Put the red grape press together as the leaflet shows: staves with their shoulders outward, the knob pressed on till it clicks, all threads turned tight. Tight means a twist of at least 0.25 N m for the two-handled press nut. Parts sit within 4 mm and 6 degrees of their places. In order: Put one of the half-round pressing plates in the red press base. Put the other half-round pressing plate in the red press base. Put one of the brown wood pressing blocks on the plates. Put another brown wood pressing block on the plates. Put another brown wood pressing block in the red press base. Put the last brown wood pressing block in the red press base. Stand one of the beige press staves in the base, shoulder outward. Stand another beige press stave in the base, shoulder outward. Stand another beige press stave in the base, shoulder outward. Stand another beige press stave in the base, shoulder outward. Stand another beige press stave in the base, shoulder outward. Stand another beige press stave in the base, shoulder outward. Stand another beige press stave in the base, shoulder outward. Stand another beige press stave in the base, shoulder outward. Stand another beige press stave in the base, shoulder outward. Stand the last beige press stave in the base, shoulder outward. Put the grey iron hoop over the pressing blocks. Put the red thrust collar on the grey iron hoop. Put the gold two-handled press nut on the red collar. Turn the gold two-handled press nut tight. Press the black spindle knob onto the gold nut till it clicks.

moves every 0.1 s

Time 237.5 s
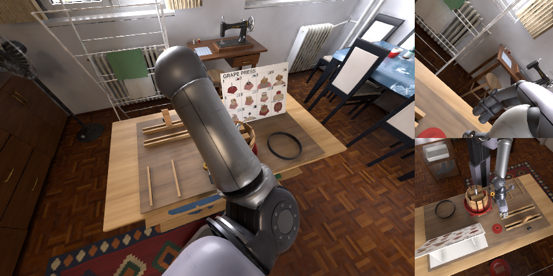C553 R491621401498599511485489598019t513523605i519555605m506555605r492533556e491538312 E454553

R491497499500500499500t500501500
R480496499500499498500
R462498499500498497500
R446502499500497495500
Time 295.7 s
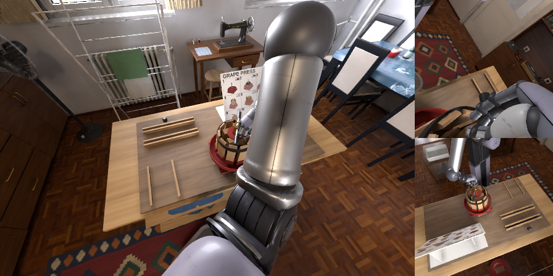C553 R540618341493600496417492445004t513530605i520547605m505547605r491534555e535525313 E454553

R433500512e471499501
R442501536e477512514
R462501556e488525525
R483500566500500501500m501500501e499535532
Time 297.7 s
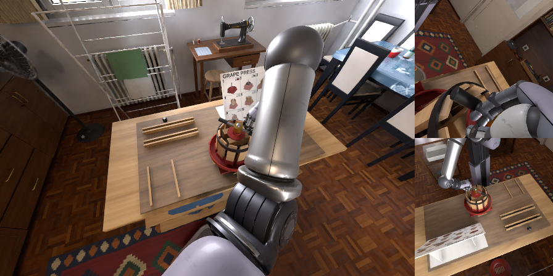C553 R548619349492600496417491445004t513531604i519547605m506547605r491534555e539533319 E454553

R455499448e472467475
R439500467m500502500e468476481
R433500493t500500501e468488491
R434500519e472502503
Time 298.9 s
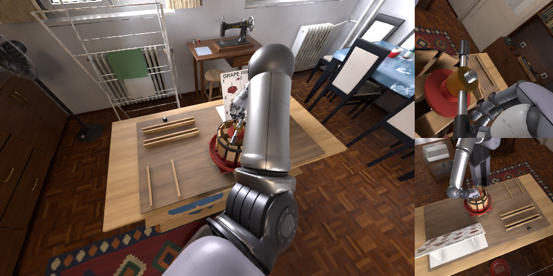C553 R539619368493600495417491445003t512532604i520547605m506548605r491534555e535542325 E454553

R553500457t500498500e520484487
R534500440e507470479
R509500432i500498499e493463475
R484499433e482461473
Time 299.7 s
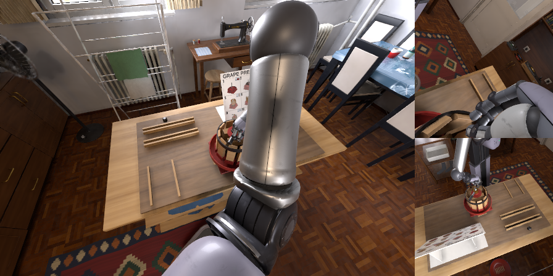C553 R532619340493600496417492445003t513531605i520547605m505547605r491534555e529525314 E454553

R444501538e478512512
R461501557e488525523
R482500564e500534529
R500500564e509539531
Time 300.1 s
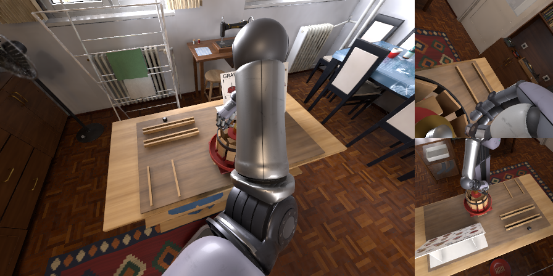C553 R520619357493600495417491444004t514531605i520547605m505548606r491534555e524531319 E454553

R514500556t498500499e515539528
R523500545e519536523
R527499532t499499500e519530517
R525499520t499498501
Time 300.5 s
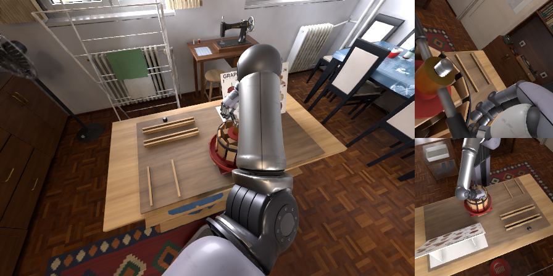C553 R527620371493600494417491445002t513533604i520547605m505548606r491534555e529542327 E454553

R521499511t500497501
R517500505t500496501
R513500502t500495501
R511500501
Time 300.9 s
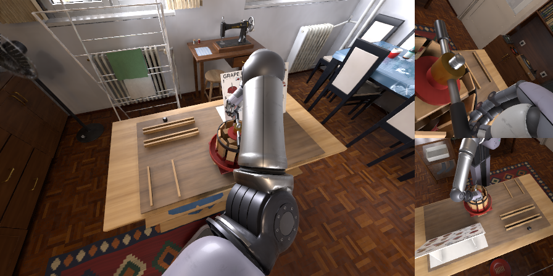C553 R531620374493600495417491445000t512535603i520547605m505548606r491534555e533546328 E454553

R508500500t500493502
hold
Rt501491502
hold
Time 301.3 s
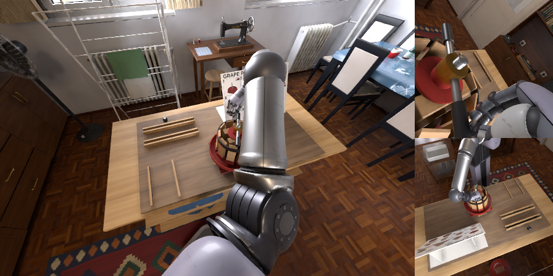C553 R533620374493600495417491445001t512534604i520547605m505548606r491534555e534547329 E454553

Rt501491502
Rt502491502
Rt502491502
Rt502491502
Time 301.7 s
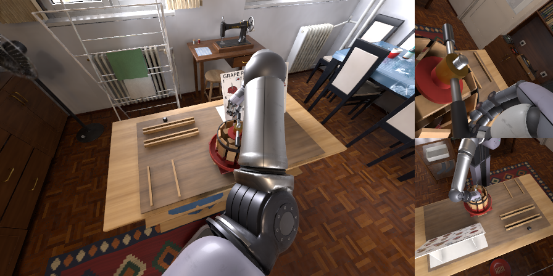C553 R533619374493600495417491445003t512532604i520547605m505548606r491534555e534547329 E454553

Rt502491502
R496500498t502491502
R491499497t502491502
R486495496
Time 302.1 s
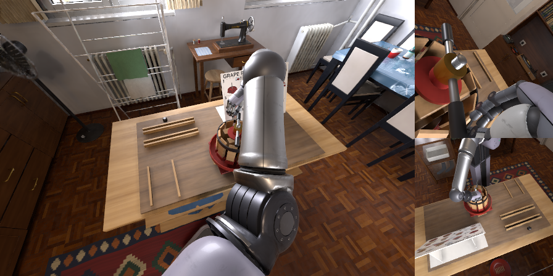C553 R532620374493600495417491445008t513527605i520547605m505548606r491534555e533546328 E454553

R483491495
R486490495t500501500
Rt499506499
Rt499507499
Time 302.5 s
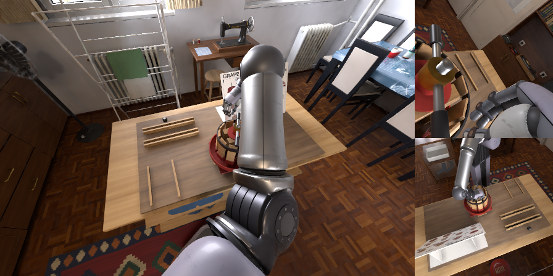C553 R528617373493600495417491445008t513527605i520547605m505548606r491534555e531543327 E454553

Rt499505499
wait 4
R499499498
hold
hold
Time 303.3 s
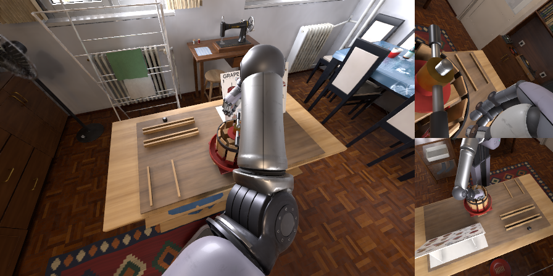C553 R528617372493600495417491445004t513531605i520547605m505548606r491534555e530543327 E454553

hold
hold
R496489497
R492479498500502500500
R482475505500512500500e492487492
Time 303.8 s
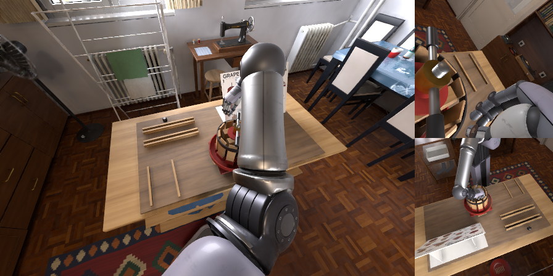C553 R527615372493600495417491445004t513531605i520547605m505548606r491534555e530541326 E454553

R473477514500523500500e490489494
R463484524499535500500e486491495
R456489531498543501500e484492495
R452492534498547501500e480491494
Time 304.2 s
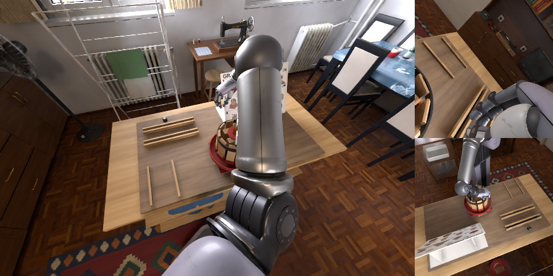C553 R517609378492600497404491473004t513531605i520547605m505548606r491534555e526538324 E454553

R450493535498549501500e476491492
R450494535498550502500e471491491
R451494535499549502500
R456496532499545502500
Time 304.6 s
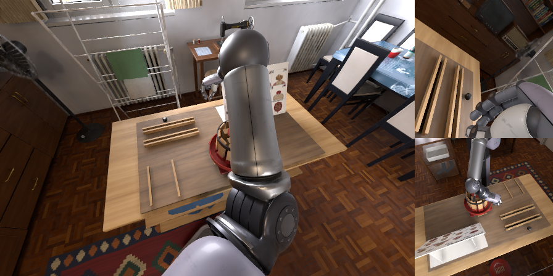C553 R501607390489599499404490527004t513531605i520547605m505548606r491534555e517535321 E454553

R462498527500539502500
R471501520500529501500
R479503513500520501500
R488503507500512500500
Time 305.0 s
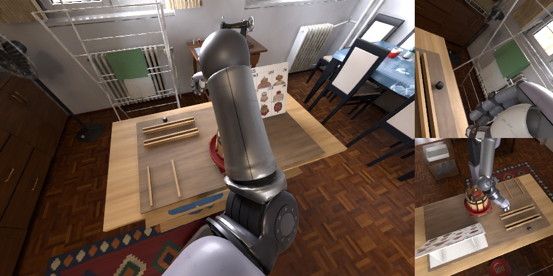C553 R491607398488599502420489559004t513531605i520547605m505548606r491534555e509534319 E454553

hold
R498500500501502500500
hold
hold
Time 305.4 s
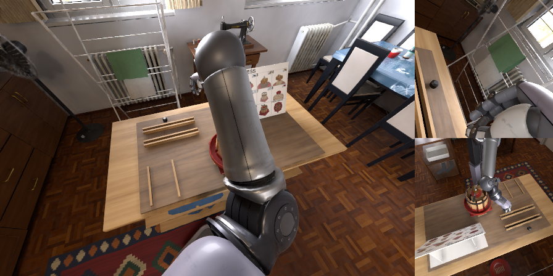C553 R489608399488599503423489563004t513531605i520547605m505548606r491534555e508535319 E454553

hold
B502503500
B507513500
B515527501
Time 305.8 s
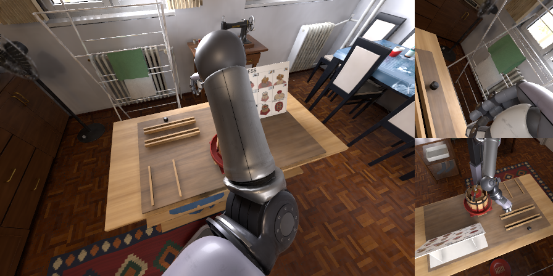C553 R489608398487599503423488563004t513531605i520547605m505548606r491534555e507534318 E454553

B522540501
B526548502
B527551502
B526548501
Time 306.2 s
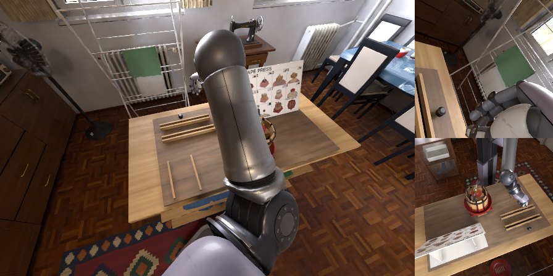C553 R489608399488599503423489563004t513531605i520547605m505548606r491534555e512534319 E454553

B522540501
B516529501
B508515501
hold
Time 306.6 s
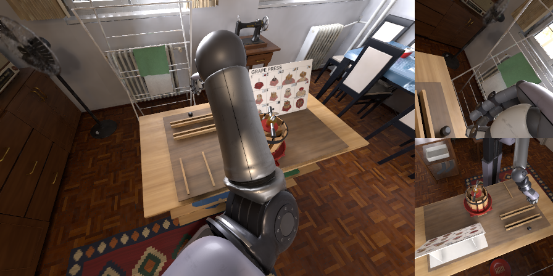C553 R490608399489599503423489563004t513531605i520547605m505548606r491534555e510535319 E454553

hold
hold
hold
hold
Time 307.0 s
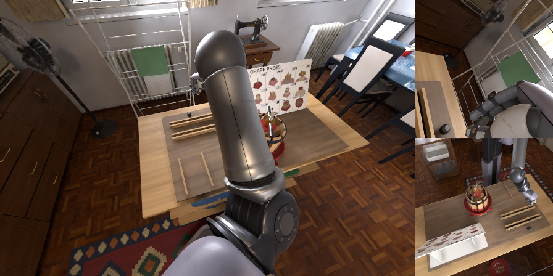C553 R489608399488599503423489563004t513531605i520547605m505548606r491534555e508535319 E454553

hold
hold
hold
hold
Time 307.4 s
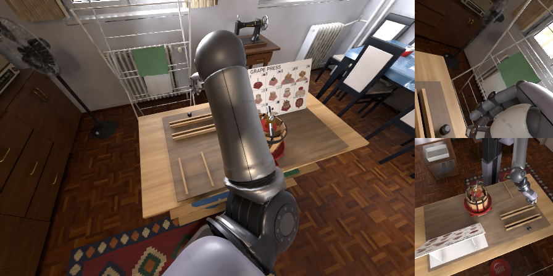C553 R489608399488599503423489563004t513531605i520547605m505548606r491534555e508535319 E454553

hold
hold
R500501499
R500507499e500508500
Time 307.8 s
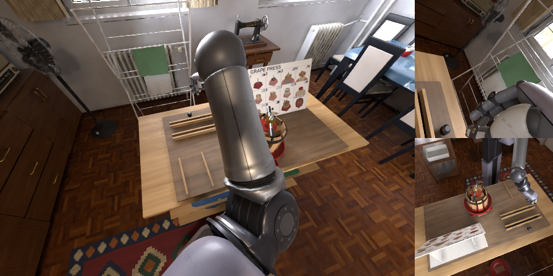C553 R489608399488599503423489563004t513531605i520547605m505548606r491534555e508535319 E454553

R500515499e500517500
R500524499e500525500
R500531499e501529502
R500531499e501529502
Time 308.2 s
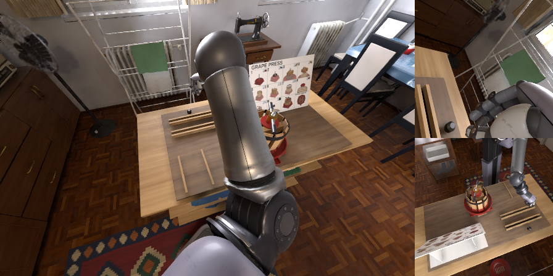C553 R489609399488599503423489563004t513531605i520547605m505548606r491534555e508534319 E454553

R500529498e501528501
R500528498e501528501
R500526498e500528500
R499527499e500529500
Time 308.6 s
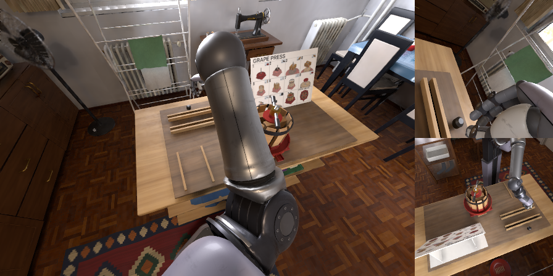C553 R489610399488599503423489563004t513531605i520547605m505548606r491534555e508534319 E454553

R500527499e500529500
R499528499e500529500
R500527499e500529500
R500526499e500529500
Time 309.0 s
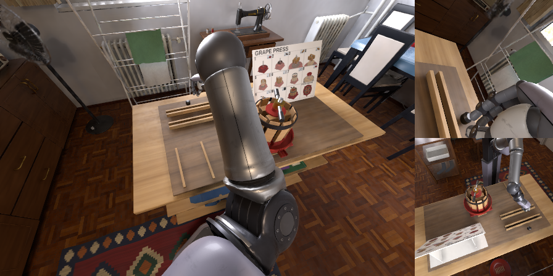C553 R489610399488599503423489563004t513531605i520547605m505548606r491534555e508534319 E454553

R500523499e500528499
R500517499e500523498
hold
hold
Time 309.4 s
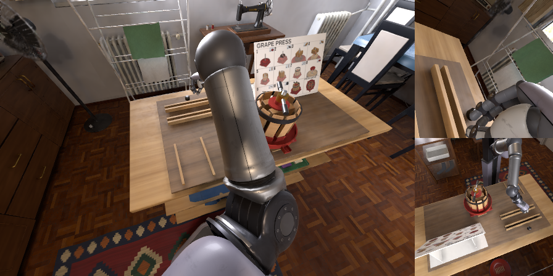C553 R489608399488599503423489563004t513531605i520547605m505548606r491534555e508534319 E454553

hold
hold
R497500503499505501500t500495500i500506501m500506500
R494502508498512501500t500486500i500514501m500514500
R489506515496523503500t500484500i500516500m500516500
